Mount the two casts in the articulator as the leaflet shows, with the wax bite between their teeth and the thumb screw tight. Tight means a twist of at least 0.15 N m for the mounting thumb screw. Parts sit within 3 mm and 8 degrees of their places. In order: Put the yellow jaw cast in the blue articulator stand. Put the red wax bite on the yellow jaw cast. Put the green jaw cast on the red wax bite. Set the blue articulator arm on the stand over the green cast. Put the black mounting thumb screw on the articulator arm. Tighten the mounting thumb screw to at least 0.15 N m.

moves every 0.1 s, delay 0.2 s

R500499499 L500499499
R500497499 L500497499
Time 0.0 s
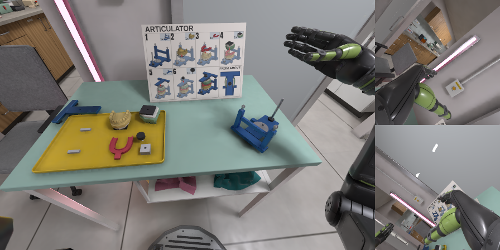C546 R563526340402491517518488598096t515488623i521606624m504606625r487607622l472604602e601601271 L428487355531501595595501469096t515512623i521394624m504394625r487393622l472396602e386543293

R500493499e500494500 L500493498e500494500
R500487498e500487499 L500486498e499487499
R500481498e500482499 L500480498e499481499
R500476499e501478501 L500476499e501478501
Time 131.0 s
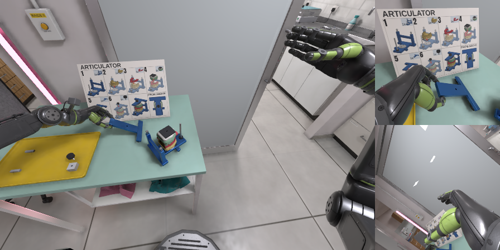C546 R563526339402491517518489598096t515488623i521606624m504606625r487607622l472604602e602601270 L412617370557582509515500401023t515480624i516429626m506455563r490457556l478458551e371558269

L494513498499500509500
L495514498499500509500
L496514498499500508500
L497515498499500508500e503499508
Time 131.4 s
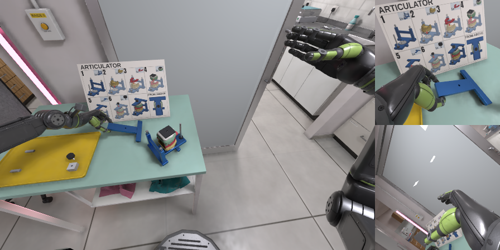C546 R563526339402491517518489598096t515488623i521606624m504606625r487607622l472604602e602601270 L408624369546589507515501401023t515480624i516429626m506455563r490457556l478458551e371559270

L498515498499500508500
L499512499499500506500t501490499i501509498
L499511498499500505500t501491499i500508498
L500507499499500505500
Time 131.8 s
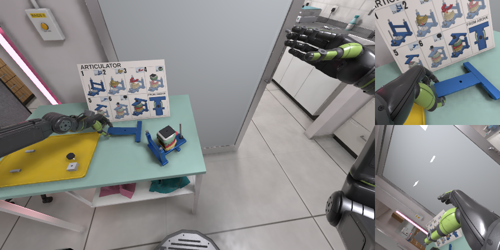C546 R563526339402491517518489598096t515488623i521606624m504606625r487607622l472604602e602601270 L406631369535593506515501401023t515480624i516429626m506455563r490457556l478458551e372559272

L501505499
L501502499500500502500
L500501499
L500499499500500501500
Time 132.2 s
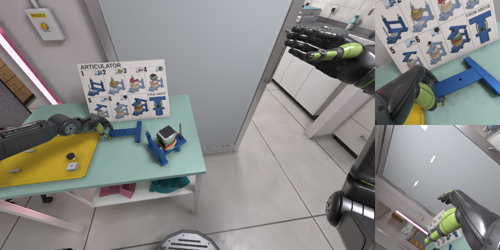C546 R563526339402491517518489598096t515488623i521606624m504606625r487607622l472604602e602601270 L406635369530595505515501401023t515480624i515429625m506455563r490457556l478458551e373560274

hold
hold
hold
hold
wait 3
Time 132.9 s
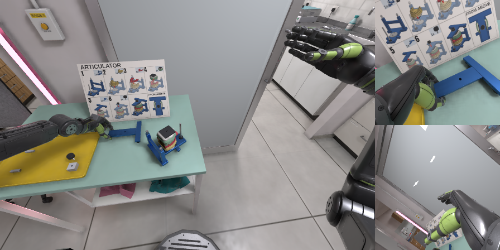C546 R563526339402491517518489598096t515488623i521606624m504606625r487607622l472604602e602601270 L405635369529596505515501401023t515480624i515429625m506455563r490457556l478458551e373560274

Lt500496499i501504499
Lt499500500i500501500
Lt500502500i500498500
Lt500504500i500496500
Lt500504500i500496500
Lt500502500i500496500m500501503r500501502l500501501
Lm500501506r500500504l501502505
Lr500501504l500501504
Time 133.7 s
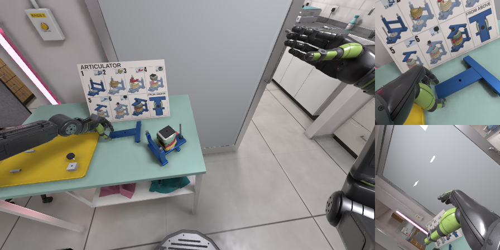C546 R563526339402491517518489598096t515488623i521606624m504606625r487607622l472604602e602601270 L405635369529596505515501401029t514484624i515425625m506455563r490457556l478458551e373560274

Lt500506500i500492500m500500506r500503504l501502504
L500498499m500501505r500502504l500501504
Lt501505500m500501504r500501505l500501504
Lm500500503
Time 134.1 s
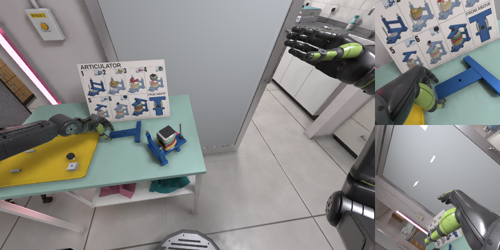C546 R563526339402491517518489598096t515488623i521606624m504606625r487607622l472604602e602601270 L405635369529596505515501401032t514486624i515421625m506456569r490459561l478460555e373560274

hold
Lm500500501l501500501
L502497499
L503495499
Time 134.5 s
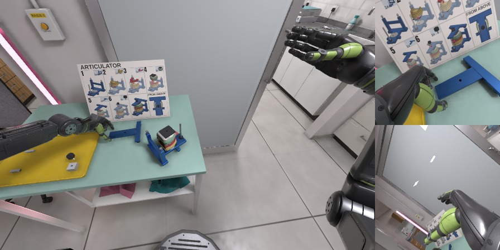C546 R563526339402491517518489598096t515488623i521606624m504606625r487607622l472604602e602601270 L405635369529596505515501401040t515490624i515416625m506456574r490460565l478461559e373560274

L505490500
L507485500
L509481500
L511479500
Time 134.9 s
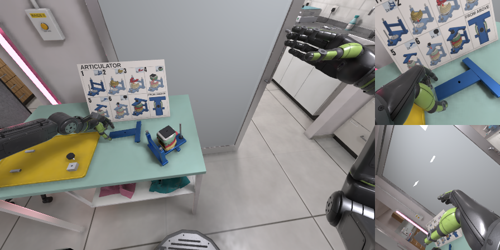C546 R563526339402491517518489598096t515488623i521606624m504606625r487607622l472604602e602601270 L407632369529596505515501401040t515491624i515416625m506456574r490460566l479461560e373559274

L511479501
L510480501
L509484501
L506489500
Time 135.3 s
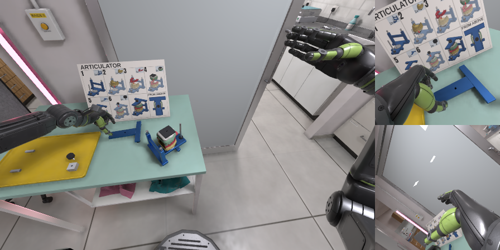C546 R563526339402491517518489598096t515488623i521606624m504606625r487607622l472604602e602601271 L411624369529596505515501401040t515491624i515416625m506456574r490460566l479461560e372557273

L504493499
hold
hold
hold
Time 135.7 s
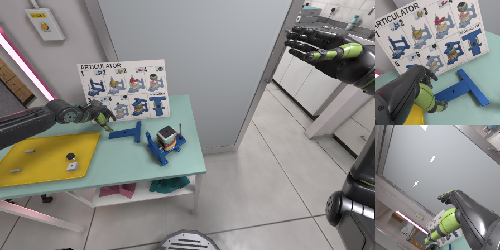C546 R563526339402491517518489598096t515488623i521606624m504606625r487607622l472604602e601601270 L413620370529596505515501401040t515491624i515416625m506456574r490460566l479461560e372556273

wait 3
Lt500501500i501499500
Lt500505501i502494501m499499511r500500503l500500501
Lt500513500i503489501m498489532r499498527l501502514
Lt500517499i505483499m498461546r497474551l499490538
Lt500516498i504488499m499441536r496443549l493459546
Li503492498m500450516r498443527l491438527
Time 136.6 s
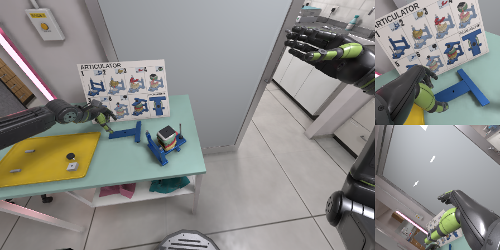C546 R563526339402491517518489598096t515488623i521606624m504606625r487607622l472604602e602601270 L413620370529596505515501401049t515497625i517409626m505455589r490461574l479463564e372556273

Li501496499m500478502r500460504l494447503
Lm500492500r501483498l500477495
Lr500492498l501493497
L503499500500500501500t500489501i500512501m500512500r500511500l501511505
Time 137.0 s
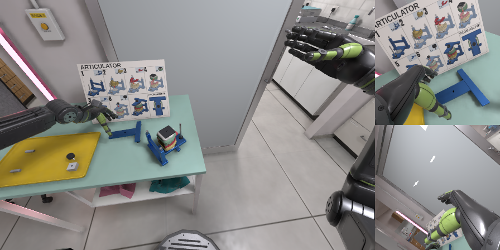C546 R563526339402491517518489598096t515488623i521606624m504606625r487607622l472604602e602601270 L413620370529596505515501401096t515512623i521397625m504397625r487401623l471405607e372556273

L508500500499500504500i500512501m500511500r500512500l500508504
L516503501498500509500t500485501i500512500m500511500r500512500
L524508502498500515500t500494501i500502500m500500499e512499523
L529511502498500518500t500493501i500502501m500503500r500506500l500503501e518499531
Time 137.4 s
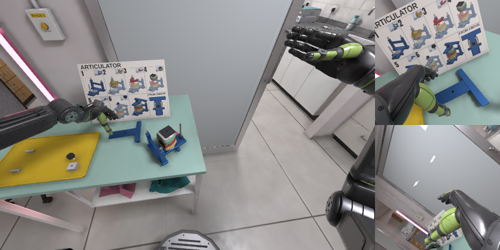C546 R563526339402491517518489598096t515488623i521606624m504606625r487607622l472604602e602601271 L414620370526596504515500401083t515504624i521406626m504405625r487404622l472407608e373556275

L530513503498500518500t500496500i500504500m500505500
L525513502498500515500t500498499i500502499
L517511501498500511500t500499499i500502499m500504500l500501500
L509505500499500506500t500499500m500501500
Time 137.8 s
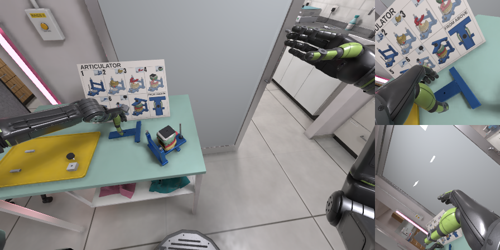C546 R563526339402491517518489598096t515488623i521606624m504606625r487607622l472604602e601601270 L424625371503600502515501401070t515495625i521410626m504409625r487412622l472410609e380557286

L503502499500500503500t500490500i500506501m500504500
Lt499499500i500502500m500501500
hold
hold
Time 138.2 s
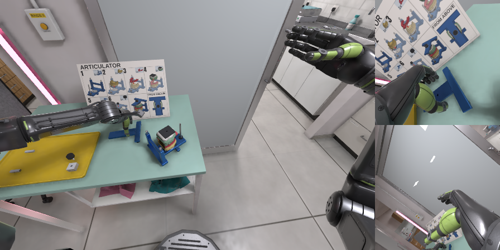C546 R563526339402491517518489598096t515488623i521606624m504606625r487607622l472604602e601601270 L428628371491600500515502401063t516491625i521413625m504413625r487413622l472411609e385558292

Lt500502500
hold
hold
L500501499
L500505499
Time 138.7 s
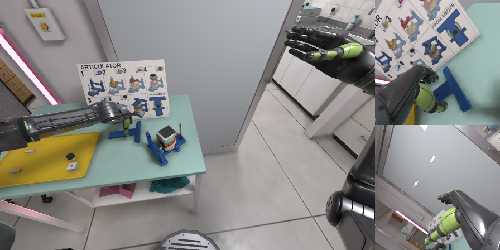C546 R563526339402491517518489598096t515488623i521606624m504606625r487607622l472604602e601601270 L428628371491600500515502401064t515492624i521414625m504414625r487413622l472411609e385558292

L500509499
L500512499500500501500t500494500i500507500m500506500r500506500l500507500
L500510499t500488500i500513500m500512500r500512500l500513500
L500507499t500488500i500512500m500512500r500512500l500512500
